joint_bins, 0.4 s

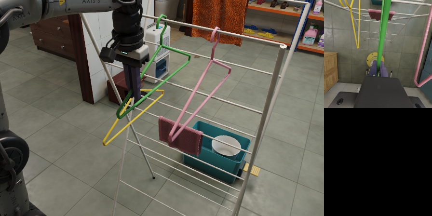R joints 3 5 -5 99 0 76 -3, 360 -19 1131, 9 0 -100, 0 -100 0, 7. Camera -97 -366 1498, 70 41 -58, 52 -86 3

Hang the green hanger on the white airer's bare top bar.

128 128 128 129 128 127 128 3
